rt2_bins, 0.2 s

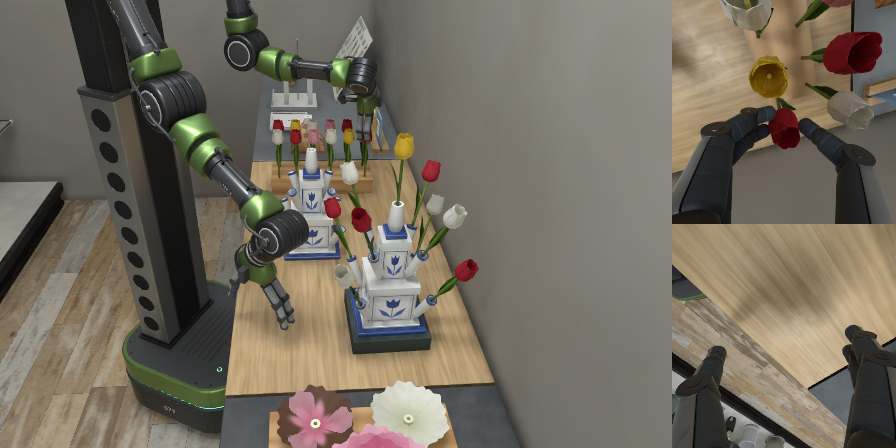R 476 -358 90, -1 1 -100, 99 -14 -1, 126, tips 0 -75 146, 12 74 147, -12 74 147. L 451 334 193, -1 11 -99, -14 98 11, 27, tips 0 24 146, 12 -17 147, -12 -22 147. Base. Camera 935 -1045 873, -32 76 -57, 92 40 2

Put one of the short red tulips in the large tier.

0 128 128 128 128 128 128 0 128 128 128 128 128 128 128 128 128 128 128 128 128 128 128 204 128 128 128 128 126 128 128 128 128 128 128 128
